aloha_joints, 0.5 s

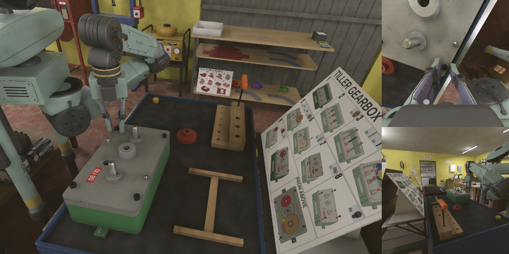R joints -40 107 38 132 39 112 150, 405 -112 104, -1 0 -100, -99 -16 1, 19. Torso joints 600. Base. Camera 558 -651 480, 9 81 -58, 100 -7 6
[-0.697, 1.866, 0.663, 2.296, 0.681, 1.950, 2.619, 0.16, 0.600, 0.000, 0.000, 0.000]

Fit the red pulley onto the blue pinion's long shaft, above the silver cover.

[-0.797, 1.907, 0.704, 2.145, 0.744, 2.008, 2.562, 0.34, 0.601, 0.000, 0.000, 0.000]
